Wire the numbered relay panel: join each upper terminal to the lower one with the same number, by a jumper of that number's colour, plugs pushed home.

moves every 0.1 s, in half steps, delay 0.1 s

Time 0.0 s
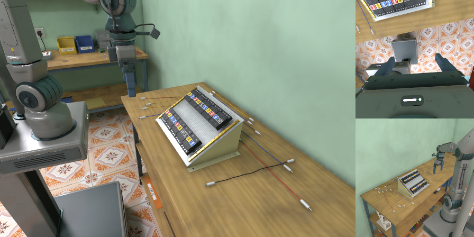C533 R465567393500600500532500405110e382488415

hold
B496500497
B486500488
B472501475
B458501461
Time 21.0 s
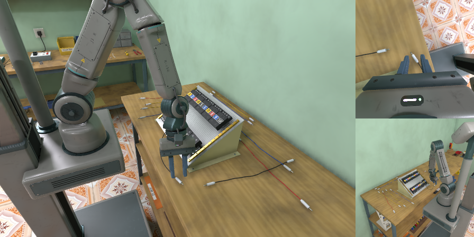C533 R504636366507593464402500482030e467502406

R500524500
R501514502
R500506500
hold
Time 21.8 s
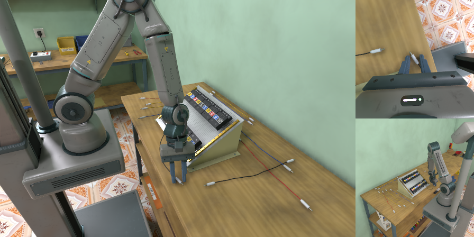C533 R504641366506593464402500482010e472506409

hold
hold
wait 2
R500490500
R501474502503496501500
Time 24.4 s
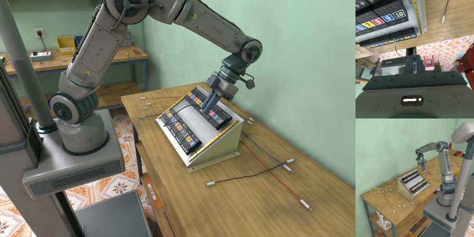C533 R526591398450585485530501405008e476508387

R535546520496486506500
R522534511
R511518503
R503508501
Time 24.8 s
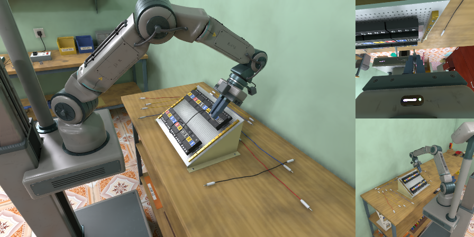C533 R533600404446581476543501410008e488518391

hold
hold
R500498500
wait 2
R503504501
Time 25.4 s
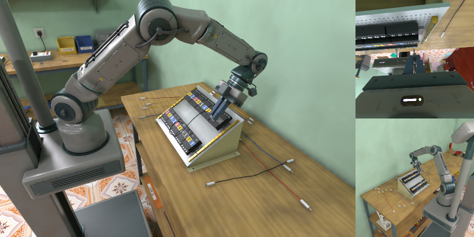C533 R534601404447581476543501410008e488519391

R506512504498500501500
R507514505
R506512504498500501500
R505508502
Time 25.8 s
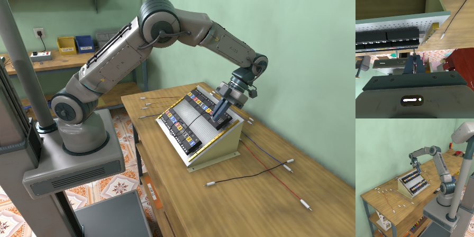C533 R535603404446581475543501410008e490521392

R505510502
R508514503
R511518503
R514522506
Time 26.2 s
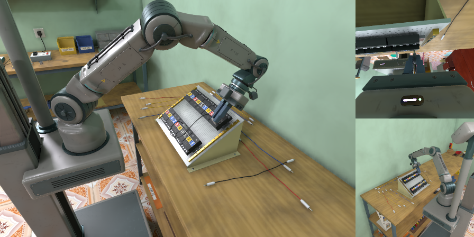C533 R536605405446580475542500409008e491522393

R514522506
R514522506
hold
R511516503
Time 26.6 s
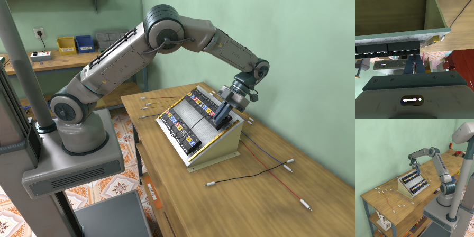C533 R537606405445579475542500409008e493525393

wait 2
R505506502
R500498500
hold
R500496500
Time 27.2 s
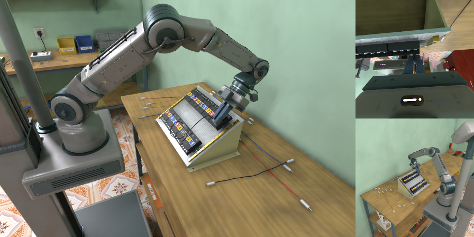C533 R537606405445580475542500409008e492524393

hold
hold
R500496500500500500510
hold
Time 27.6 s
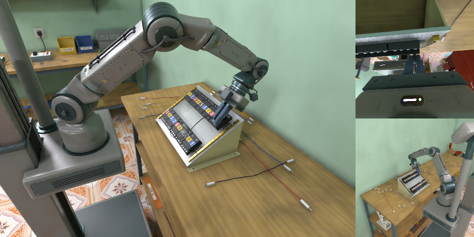C533 R536606405446581475543500410008e492523393

hold
hold
R504496503
R509488504
